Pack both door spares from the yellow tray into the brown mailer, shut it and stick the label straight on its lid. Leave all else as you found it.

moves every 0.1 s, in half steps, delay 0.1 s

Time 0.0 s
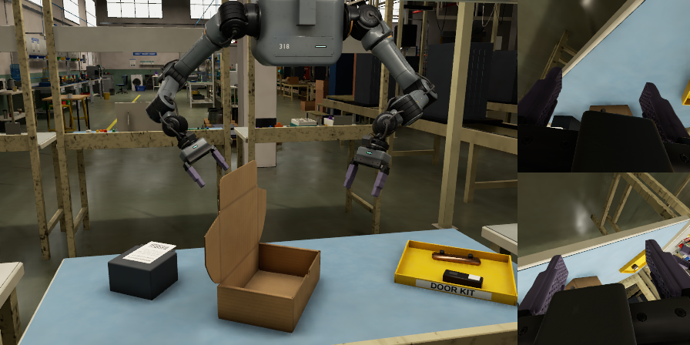C513 R461585612562575477571460558094e414507697 L575589582465590475566504425094e642522661

hold
R500498498504506500500 L502498500502494502500
R500496494510514499500 L504496500506484504500
R501492488520530499500 L510490499512464505500
R503486480534548496500 L516484499519442509500
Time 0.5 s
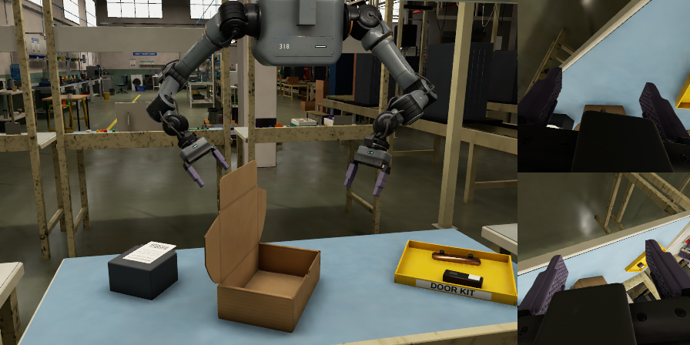C513 R461584610558577475579453539094e415508697 L576588582467591474580512441094e642522662

R504482474544566493500 L522478499525422514500
R504478468548578493500 L524474498527410518500e483516513
R504476468550584493500 L526474498529404518500e479518513
R504476466547588491500 L526474500527400518500e478516507
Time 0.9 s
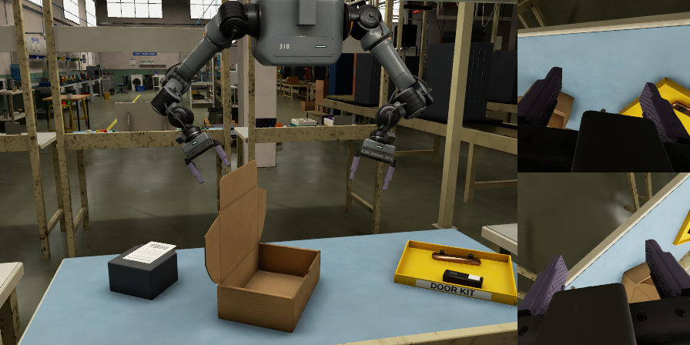C513 R462579603547584473579446470094e418512694 L582582582474592472595530509094e639525665

R504476464546590491500 L528474498525398518500e498502498
R506476466543590489500 L526474500523400520500e502498494
R506476464539588487500e483504449 L526472496521402521500e511488489
R504478468537584488500e472492440 L522474499517404521500e533470480
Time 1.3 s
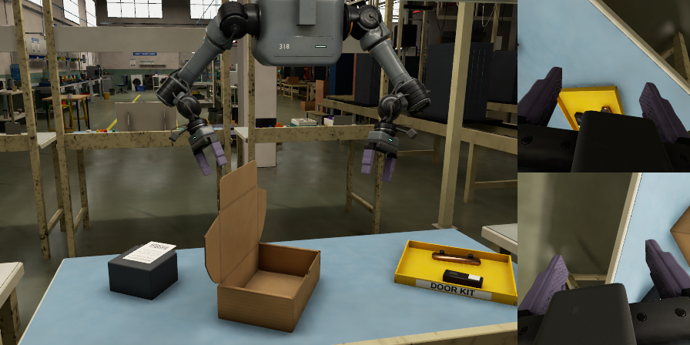C513 R463574595535589473533461414094e417516685 L588576582481594470555535576094e639525664

R504476468535584488500e461480432 L524476498515406519500e548454473
R508478469533584488500e451464425 L526476500515408521500e550448471
R504478472531584488500e455460425 L524476498513408521500e546446469
R502478472527586490500e463458424 L524476498511410521500e542444471
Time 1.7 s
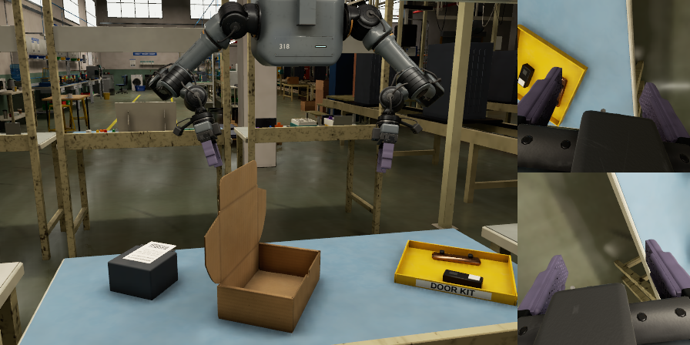C513 R464569588526593475470483406094e408510670 L593570581489594468486530594094e649514658

R502480472522584495500e467454420 L524476500509410521500e538442471
R502480474516584497500e473454420 L524476500507410522500e534442472
R502480474512586497500e480454415 L522476499505410522500e530440472
R502480476508588497500e488452415 L522476499503412522500e526438472
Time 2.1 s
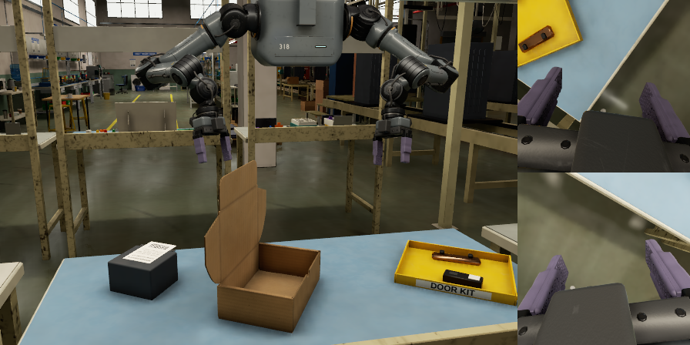C513 R465564582511596473418493443094e402499651 L598565581496594467425519564094e657501652

R500478476502588496500e497458420 L524474498501412522500e524436474
R501480478498582494500e505470431 L524476500501414520500e520440475
R501484480495572492500e510480443 L520480501499424518500e515444477
R501484482493564492500e511478449 L516484499499436516500e511448481
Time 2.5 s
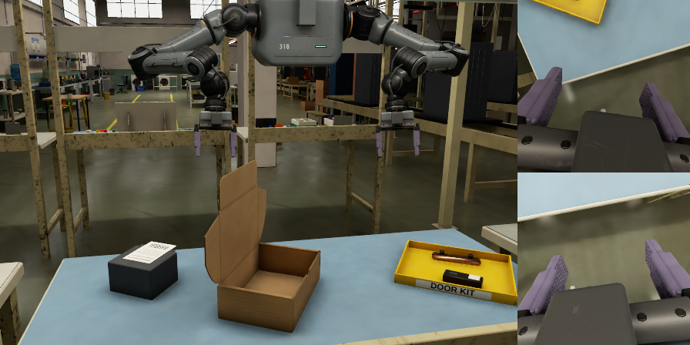C513 R465560578498595468400497499094e403492636 L603560581502594466401506508094e662488646

R499488488494548494500e507476457 L512488501499450514500e507460486
R499492492496532496500e504478470 L508490499499466508500e503480492
R500498498498516498500e503488484 L504496502500484504500
R500498498500504498500
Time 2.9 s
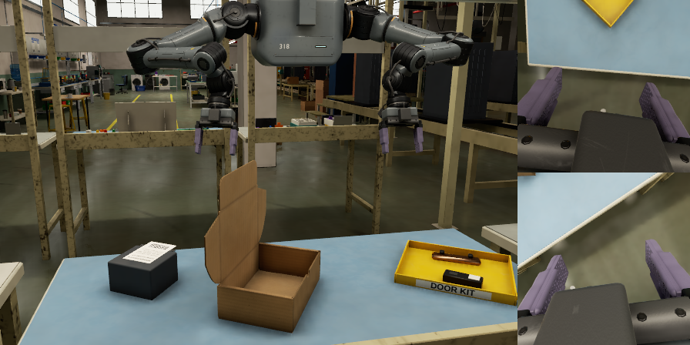C513 R465559576493594466402500520094e404488629 L605558581504594466401500487094e663482644

hold
R500500500500500500500
hold
hold
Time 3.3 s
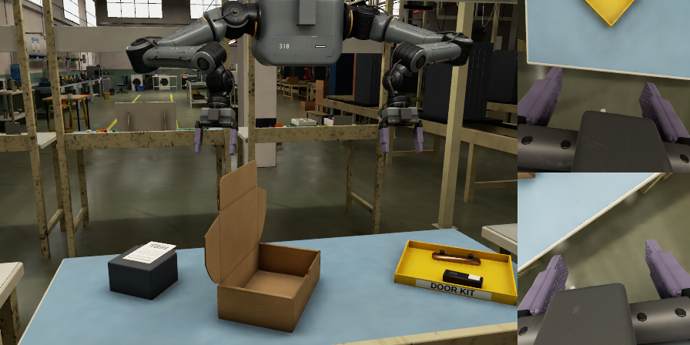C513 R465559576493594466402500520094e404488629 L605559581504594466401500487094e663482644

hold
B500499493
B500496481
B500492467
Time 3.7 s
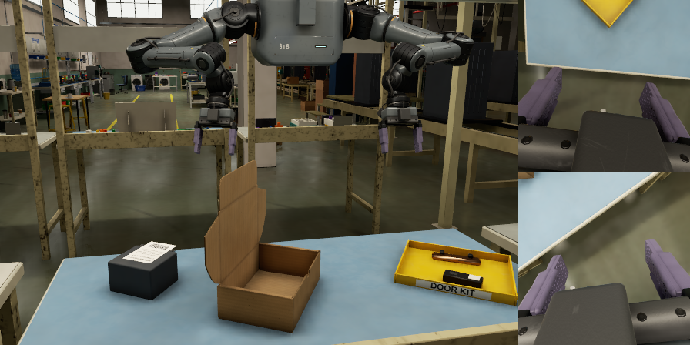C513 R460559579492594467403500524094e402488632 L600558578503594466400500491094e661482641

B500489454
B501487444
B502485436
B502484431
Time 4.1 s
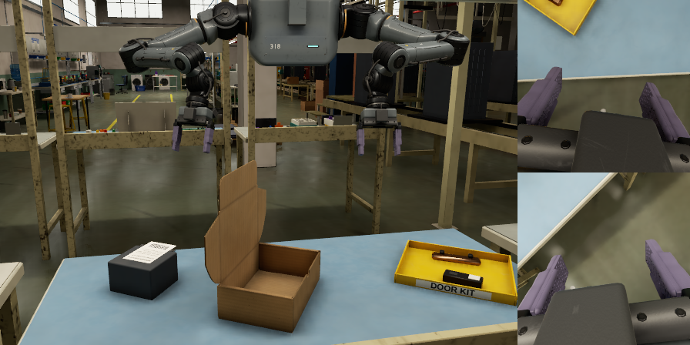C513 R439559590487594468408500538094e389488654 L577558568498594466400500507094e646482619

B501484429
B501484430
B502485435
B502487442
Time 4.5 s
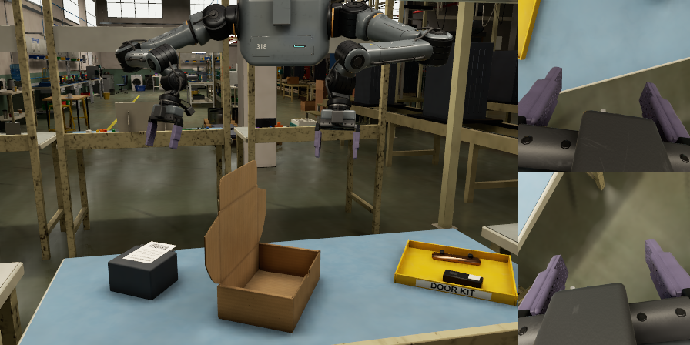C513 R413558611480594472418500557094e378487684 L543559559490594467404500528094e622482594

B501489452
B501492464
B501495477
hold
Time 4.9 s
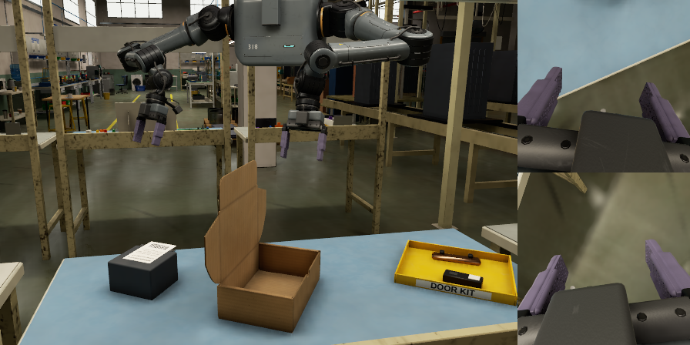C513 R401558624477594474425500567094e375487701 L524559558487594469408500539094e606482583

hold
hold
hold
hold
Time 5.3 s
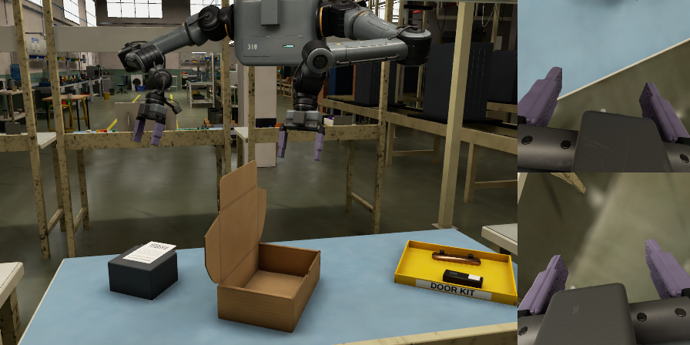C513 R401558624477594474425500567094e375488701 L525559558487594468408500539094e607482583

hold
hold
R500504500 L500504500
R500512500e500512500 L500512500e500512500
R500526500e500528500 L500526500e500526500
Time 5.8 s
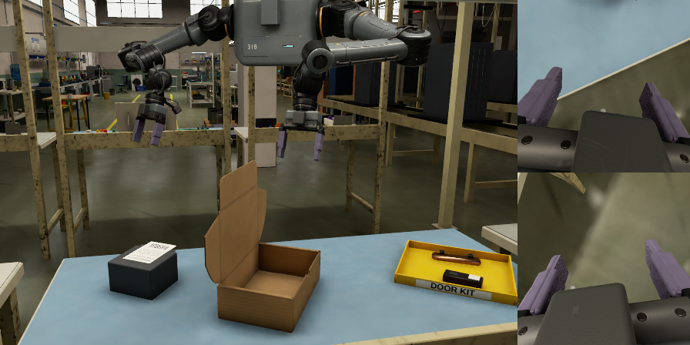C513 R401560624477594474425500567094e375489701 L525560558487594468408500539094e607483583

R500538500e500538500 L500538500e500538500
R500546500e500542502 L500546500e500544502
R500550500e500542502 L500548500e500544502
R500544500e500540502 L500544500e500542500
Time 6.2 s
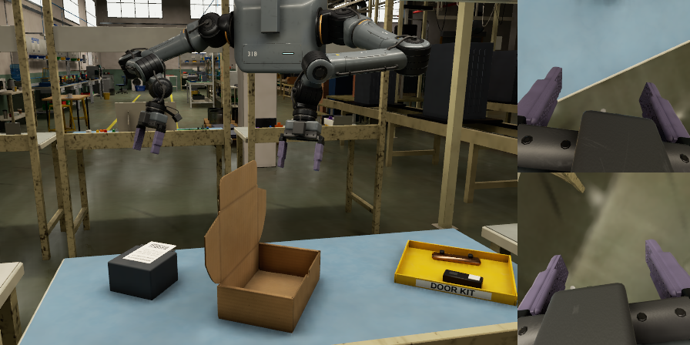C513 R401568624477594474425500567094e375498701 L525568558487594468408500539094e607493583

R500538500e500538502 L500540500e500540500
R500536502e500536500 L500536500e500536500
R500536500e500538500 L500536500e500536500
R500536500e500538500 L500538500e500538500
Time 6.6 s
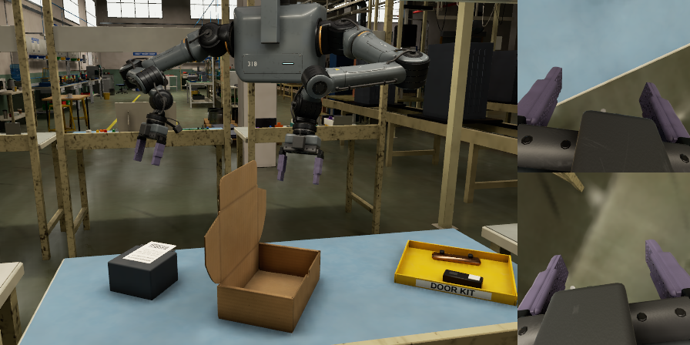C513 R401578624477594474425500567094e376506701 L525578558486594468408500539094e607501583

R500538500e500538500 L500538500e500538500
R500538500e500538500 L500538500e500538500
R500538500e500538500 L500536500e500538500
R500536500e500538500 L500536500e500538500
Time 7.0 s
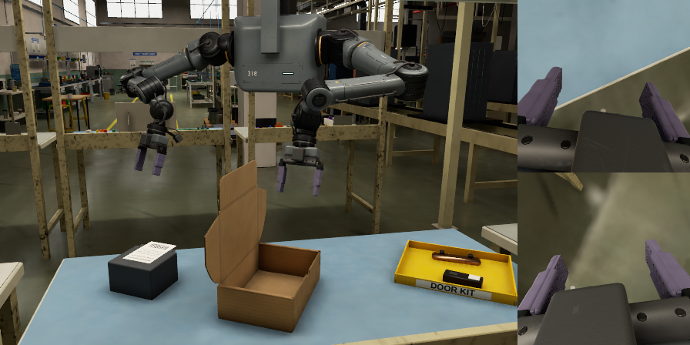C513 R401586624477594474425500567094e376515701 L525586558487594468408500539094e607510583

R500534500e500536500 L500536500e500536500
R500530500e498534498 L500530500e500532498
R500518500e498526496 L500516500e500524498
L500504500
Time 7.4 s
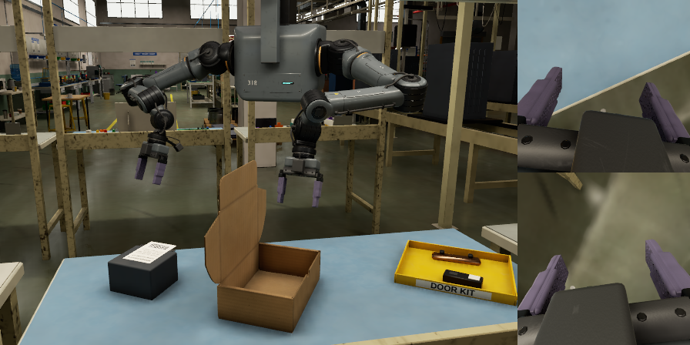C513 R401593624477594474425500566094e375522701 L525593558487594469408500539094e607517583

hold
hold
hold
hold
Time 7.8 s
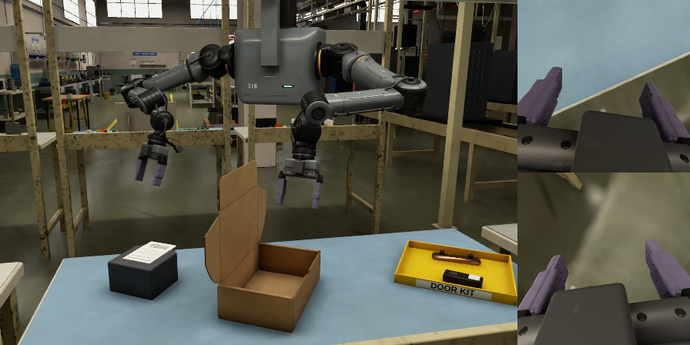C513 R401593624477594474425500567094e375522701 L525593558487594468408500539094e607517583

L499502492500508498460
L501502480502516498460
L502502464504530496460
L503502448506544494500
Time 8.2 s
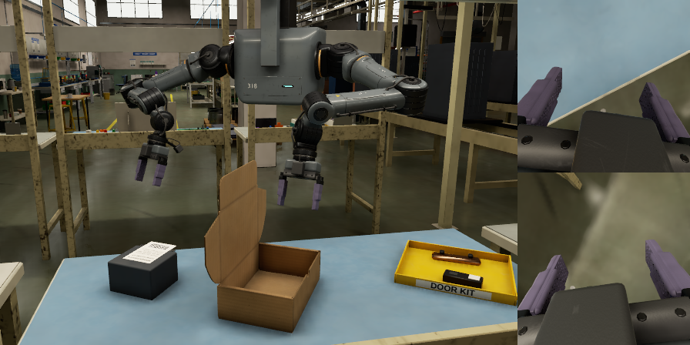C513 R401593624477594474425500567094e375522701 L525594552484595473416502555085e607516583

L500504434506554496500
L501506426506560496473
L501504424506564496500
L501504424504566498500
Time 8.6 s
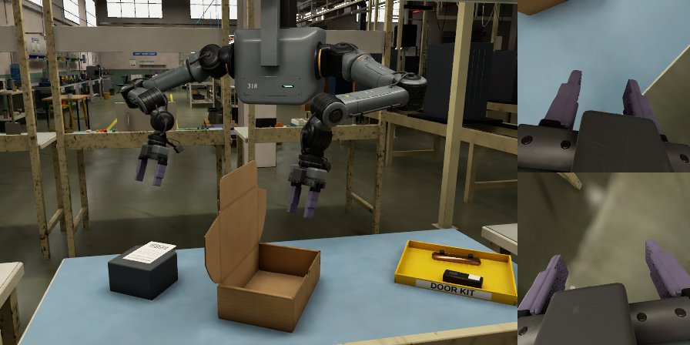C513 R401593624477594474425500567094e375522701 L525595538479597485445501583051e604513581

L501504424502566502500e456478477
L501504426502566504500
L501504426500564506500
L501506430501562508500
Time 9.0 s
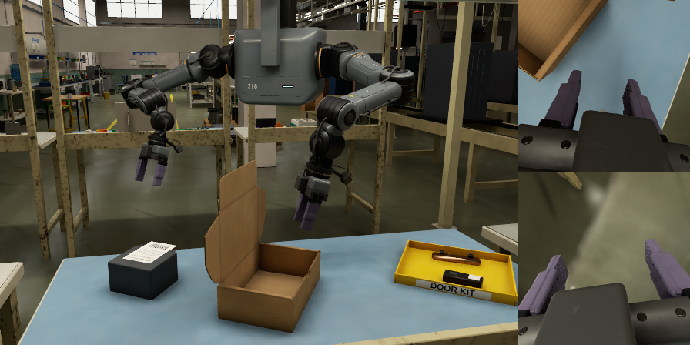C513 R401593624477594474425500567094e375522701 L525596519471596502498497600051e590509575

L502506442498552506500e398474477
L503506452498540506500e393476487
L505504458498532506500e388494497
L504502468498524506500
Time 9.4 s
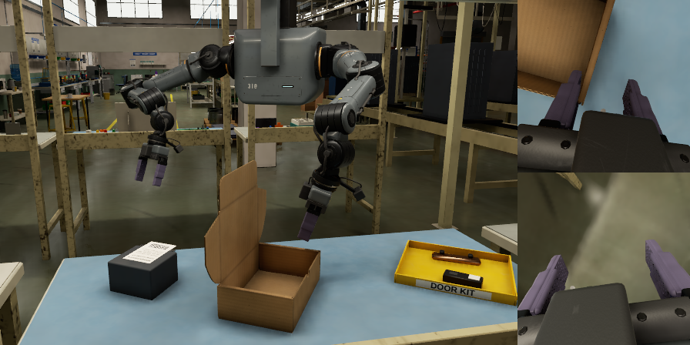C513 R401593624477594474425500567094e375523701 L526597510469594510526498596051e566506572

L503496478498516504500e431518511
L501496488498508500500e468510508
Le490504503
hold
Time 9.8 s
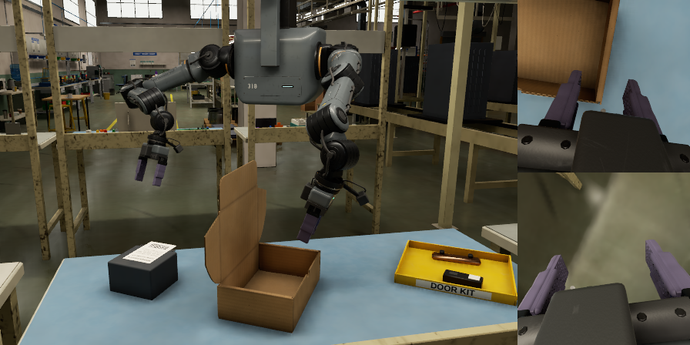C513 R401593624477594474425500567094e375523701 L526596507468594512534500594051e556508574

hold
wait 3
L500502500
hold
hold
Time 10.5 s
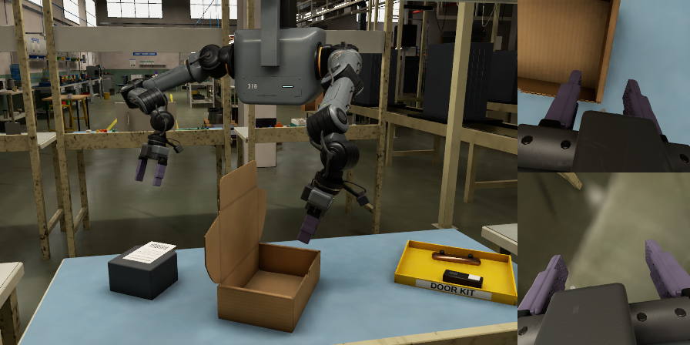C513 R401593624477594474425500567094e375522701 L526596507468594512534500594051e556508574

L498508502500500502494
L492520503
L486538505
L480548507500500498494
